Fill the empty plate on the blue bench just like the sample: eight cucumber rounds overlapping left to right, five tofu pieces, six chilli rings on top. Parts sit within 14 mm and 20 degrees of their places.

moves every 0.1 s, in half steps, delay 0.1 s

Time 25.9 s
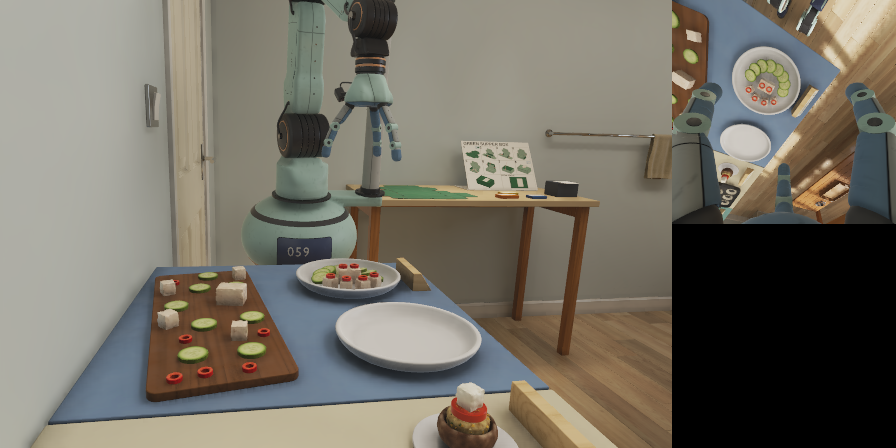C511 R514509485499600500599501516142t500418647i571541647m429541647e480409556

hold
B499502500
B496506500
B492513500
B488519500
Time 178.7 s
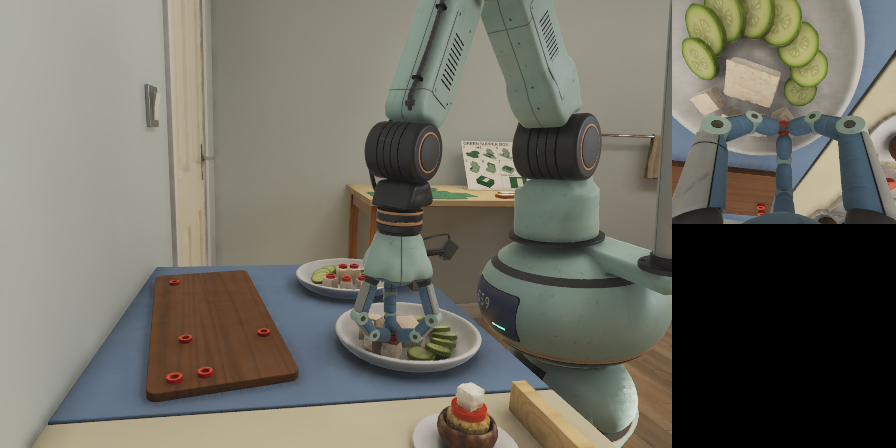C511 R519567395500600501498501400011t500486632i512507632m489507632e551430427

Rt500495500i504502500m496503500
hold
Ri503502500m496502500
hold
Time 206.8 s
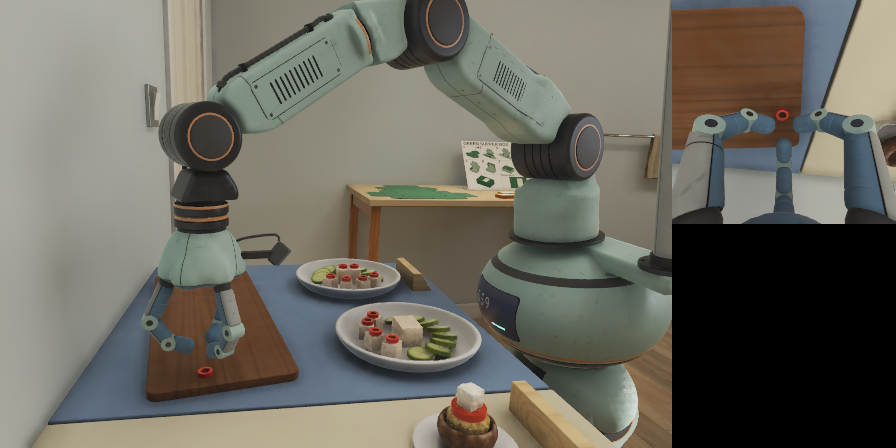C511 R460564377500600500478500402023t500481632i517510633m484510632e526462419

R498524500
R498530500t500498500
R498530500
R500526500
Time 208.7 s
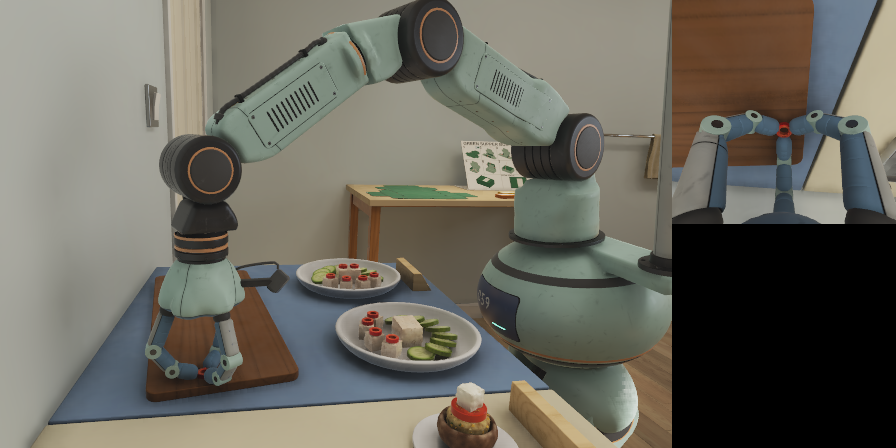C511 R460573377500600500478500402013t500485632i513508632m488507633e524467418

Rt500502498i496498497m504498497
R500496500
R500486500t500503499i496498498m504498498
R504468501m503498498
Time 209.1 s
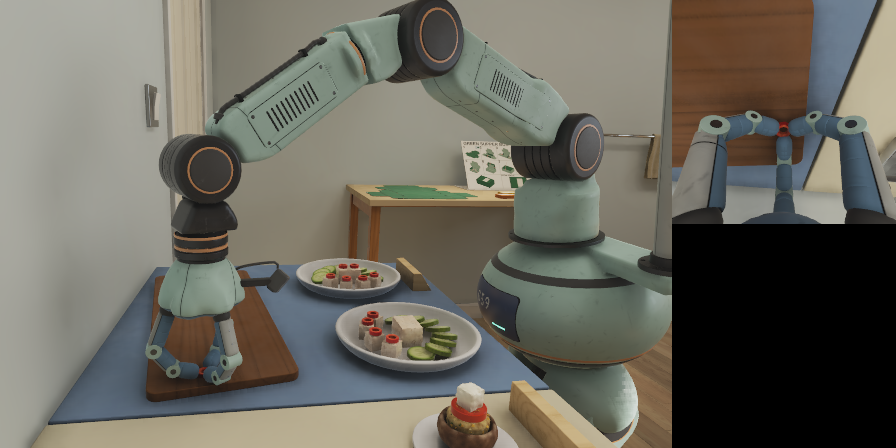C511 R460572377500600500478500402012t500485631i512507631m489507631e524467418

R511456504
R533452514m503497498
R558458525
R576472532i497497498
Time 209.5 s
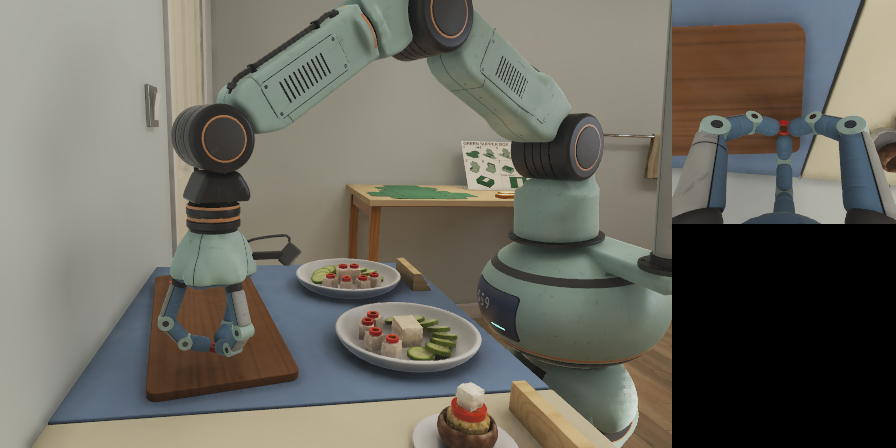C511 R465564379499600500478500403012t500486632i512507631m489507632e527459420

R582488534
R584498534
R584500534502498498500
R582500534
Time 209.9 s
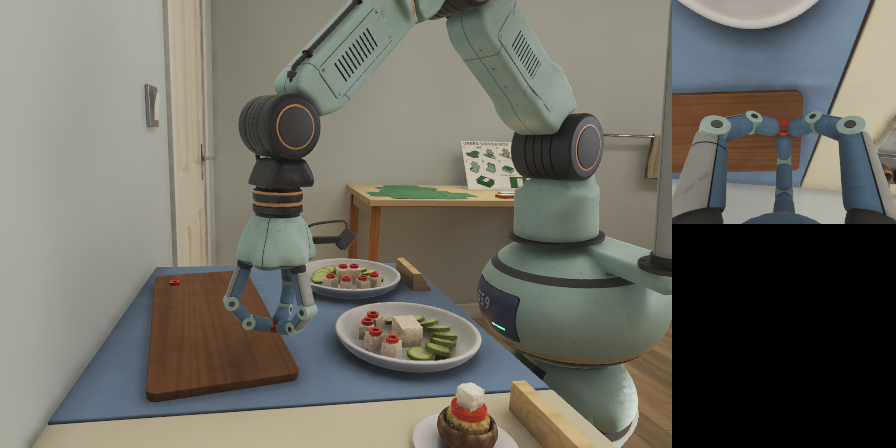C511 R485561387499600500478500402011t500485632i512507632m489507632e539440426

R585500536
R585502536
R582502534
R585500536
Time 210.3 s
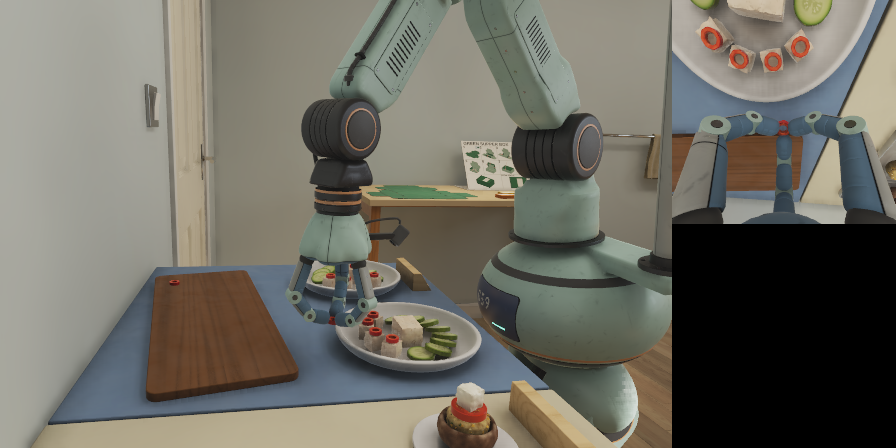C511 R501561394500600500479500402012t500485632i512507632m489507632e545433429

R582500534
R580500533500498500500
R574500532
R556500523
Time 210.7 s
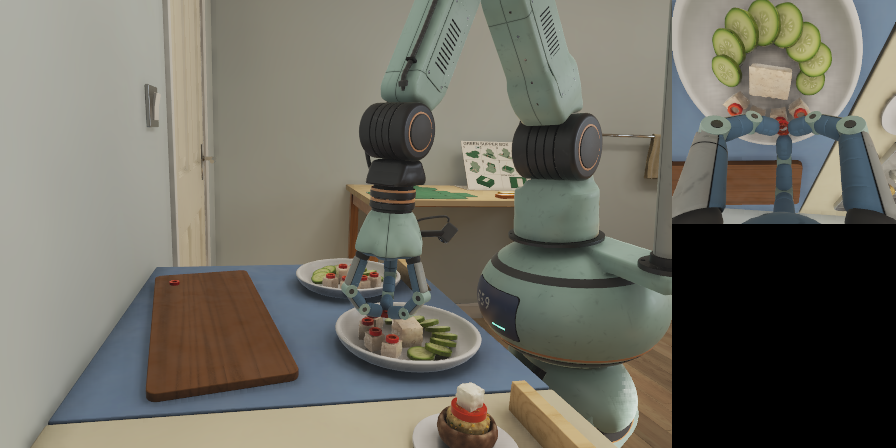C511 R519561401499600500480500402012t500485632i512507632m489507632e554426433

R536502515
R520502508
R509500502i498497498m502497498
hold
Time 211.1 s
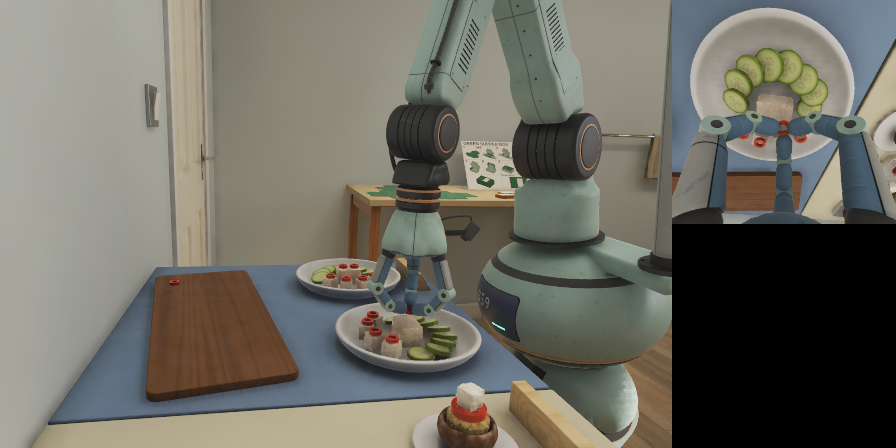C511 R526561404499600500480500402012t500485632i512507632m489507632e558423435

R500500500
hold
hold
R500508500
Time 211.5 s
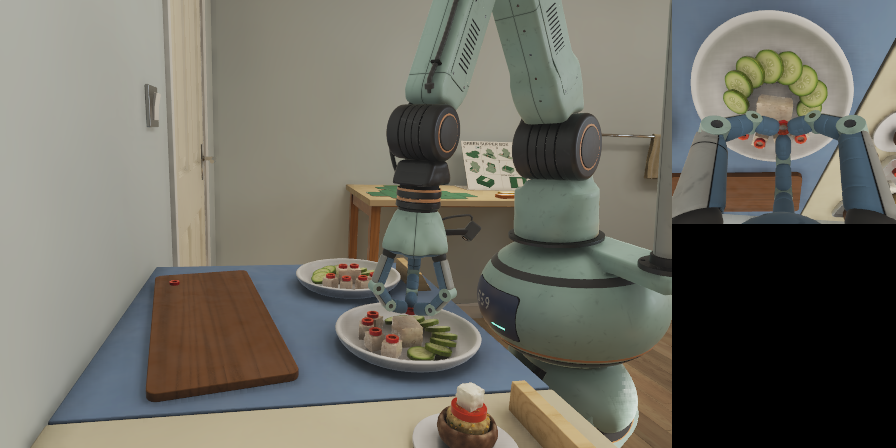C511 R526561404500600500480500402012t500485632i512506632m488506632e558423435

R500516498
R500518498
R500514500
R500510500
